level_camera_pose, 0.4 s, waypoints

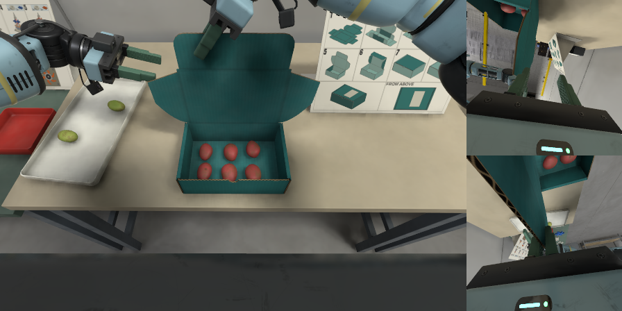R -58 237 387, -57 82 0, -1 0 -100, 6. L -183 316 441, 97 26 -1, 1 0 100, 56. Base. Camera 1300, 0 84 54, 100 0 0
R486559347443582500499500400006 L454579360597526499501500600056 B500500500

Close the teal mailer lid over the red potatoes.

R486559347443582501499501400000 L458579354597526499501500600056
